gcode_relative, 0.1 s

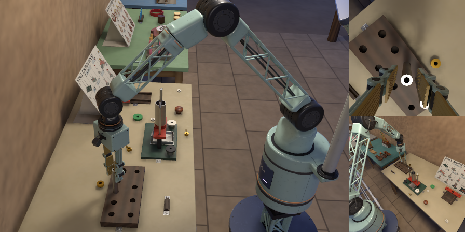R 861 56 138, 0 0 -100, 49 -87 0, 44. Base. Camera 932 1166 1185, -22 -79 -57, -97 24 4

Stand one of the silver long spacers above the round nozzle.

G91 G1 X0.3 Y-0.3 Z0.8 A0.0 B0.0 C0.0 S3.9
